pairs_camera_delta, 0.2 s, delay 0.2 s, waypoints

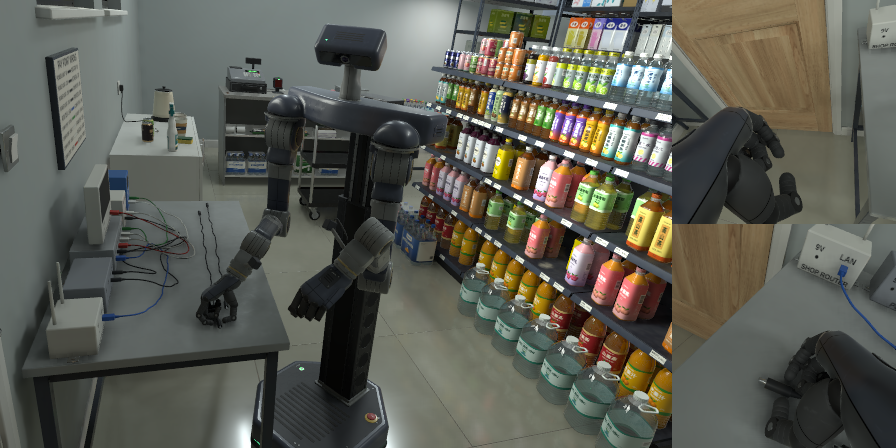R -313 271 1283, 4 100 3, -92 4 -40, 10, tips 18 29 105, 18 66 107, 7 43 74, -10 40 66, -22 39 59. L -73 201 1091, -35 76 55, 66 -22 72, 9, tips 18 -30 106, 18 -64 108, 6 -44 74, -10 -40 66, -21 -40 59. Base. Camera 752, 10 -92 -37

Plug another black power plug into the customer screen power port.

R: position x=-1 y=+6 z=+4 rotation rx=+0.8 ry=+0.9 rz=-0.3 grip=-6 thumb thumb_x=+0 thumb_y=+4 thumb_z=+2 index index_x=+0 index_y=-4 index_z=+1 middle middle_x=+0 middle_y=+0 middle_z=+0 ring ring_x=+0 ring_y=+1 ring_z=+0 little little_x=+0 little_y=+0 little_z=+0 | L: position x=-1 y=+1 z=-1 rotation rx=+0.0 ry=-0.2 rz=-0.1 grip=+1 thumb thumb_x=+0 thumb_y=+1 thumb_z=+0 index index_x=+0 index_y=+0 index_z=+0 middle middle_x=+0 middle_y=+0 middle_z=+0 ring ring_x=+0 ring_y=+0 ring_z=+0 little little_x=-1 little_y=+0 little_z=-1 | base forward=+0 left=+0 turn_left=+0.0
